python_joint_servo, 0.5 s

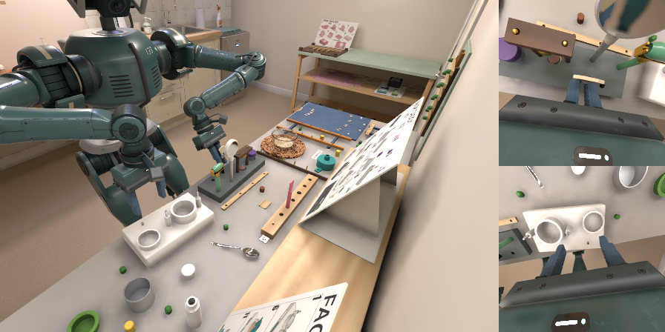R joints 103 54 -105 109 -84 84 -127, 438 -241 159, 0 0 -100, 0 -100 0, 63. L joints 87 30 -112 130 -139 84 -71, 392 86 74, 54 1 -84, 0 -100 -1, 10. Torso joints 363. Base. Camera 882 -489 605, -44 68 -59, 82 57 4
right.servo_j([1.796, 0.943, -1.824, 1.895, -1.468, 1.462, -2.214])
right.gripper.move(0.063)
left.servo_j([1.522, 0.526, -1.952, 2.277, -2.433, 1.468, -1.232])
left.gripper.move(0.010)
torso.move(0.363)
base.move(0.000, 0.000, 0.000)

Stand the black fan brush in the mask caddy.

left.servo_j([1.522, 0.529, -1.953, 2.278, -2.434, 1.467, -1.233])
left.gripper.move(0.030)
